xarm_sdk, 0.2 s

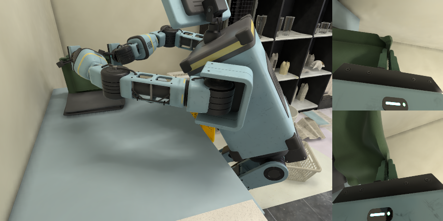R 690 -102 229, 82 -51 -24, 15 -20 97, 7. L 842 5 232, 85 -48 -23, 14 -22 97, 7. Base. Camera 28 871 573, 28 -81 -52, -95 -32 0
right.set_servo_cartesian([690.3, -102.4, 229.4, 103.7, -5.0, 56.8])
right.set_gripper_position(53)
left.set_servo_cartesian([842.5, 5.2, 232.0, 103.2, -6.9, 59.0])
left.set_gripper_position(50)
base.move(0.0, 0.0, 0.0)

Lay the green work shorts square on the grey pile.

right.set_servo_cartesian([686.5, -97.4, 223.3, 103.4, -5.0, 56.8])
right.set_gripper_position(33)
left.set_servo_cartesian([839.9, 9.6, 225.9, 103.1, -6.9, 59.0])
left.set_gripper_position(31)
base.move(0.1, -0.1, 0.0)
